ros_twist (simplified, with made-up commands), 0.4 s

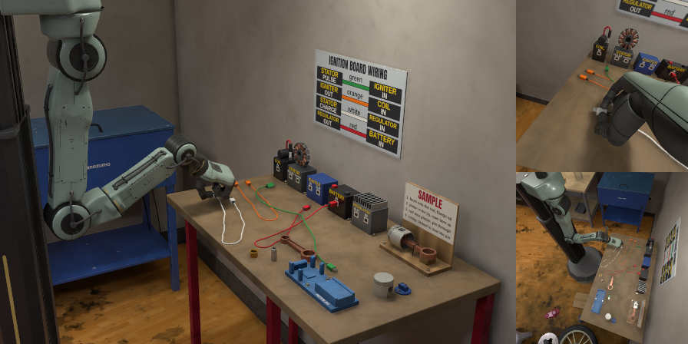R 420 218 14, -6 38 -92, 98 20 2, 0, tips 21 43 128, 25 71 130, 8 54 76, -13 51 67. Base. Camera 217 -1505 734, 18 92 -35, 98 -19 0

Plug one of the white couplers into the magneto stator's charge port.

twist: {linear: {x: 0.085, y: 0.004, z: 0.062}, angular: {x: 0.02, y: 0.00, z: -0.69}}
gripper: {position: 0.000}
thumb: {thumb_x: 0.000, thumb_y: 0.000, thumb_z: 0.000}
index: {index_x: 0.000, index_y: 0.000, index_z: 0.000}
middle: {middle_x: 0.000, middle_y: 0.000, middle_z: 0.000}
ring: {ring_x: 0.000, ring_y: 0.000, ring_z: 0.000}
cmd_vel: {linear: {x: 0.000, y: 0.000}, angular: {z: 0.000}}
